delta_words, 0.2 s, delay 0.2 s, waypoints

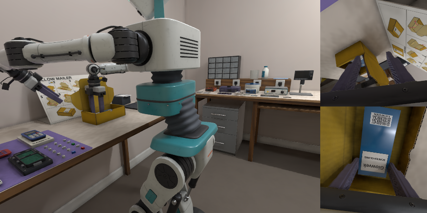R -383 256 943, -4 100 3, 83 5 -55, 72. L -560 143 876, 39 71 59, -64 -24 73, 64. Base. Camera 300, -1 23 97, 100 4 0

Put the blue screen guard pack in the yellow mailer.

R right 1 down 14 away 1 tipaway 0 open 11 L left 1 down 1 near 1 tipaway 0 B500500500
